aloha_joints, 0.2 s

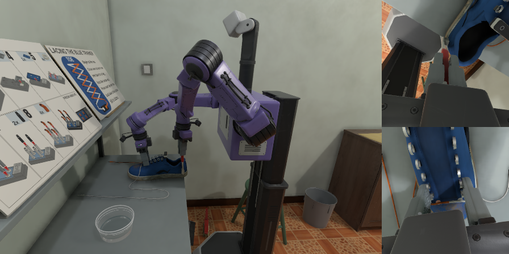R joints 89 18 81 80 -49 -104 -92, 499 -35 84, -17 -2 -99, -10 99 0, 47. L joints 141 13 54 128 -42 -52 126, 321 9 152, 4 -8 -100, 43 -90 8, 9. Torso joints 738. Base. Camera 321 885 567, -4 -95 -31, -100 4 2
[2.458, 0.218, 0.936, 2.232, -0.733, -0.908, 2.191, 0.10, 1.546, 0.320, 1.420, 1.400, -0.849, -1.823, -1.604, 0.51, 0.738, 0.000, 0.000, 0.000]

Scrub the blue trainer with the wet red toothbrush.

[2.401, 0.253, 0.912, 2.158, -0.806, -0.945, 2.082, 0.00, 1.538, 0.316, 1.415, 1.397, -0.852, -1.819, -1.603, 0.40, 0.738, 0.000, 0.000, 0.000]
